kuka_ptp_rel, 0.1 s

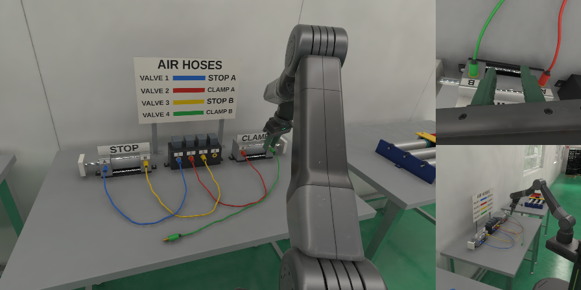R joints -6 55 56 11 57 -44, 743 49 959, 19 19 -96, -71 71 0, 32. Torso joints 498. Base. Camera -175 147 1423, 87 11 -47, 16 -98 7

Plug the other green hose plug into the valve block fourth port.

PTP_REL {A1 -1.15, A2 -1.99, A3 3.95, A4 0.88, A5 -1.40, A6 -3.61}
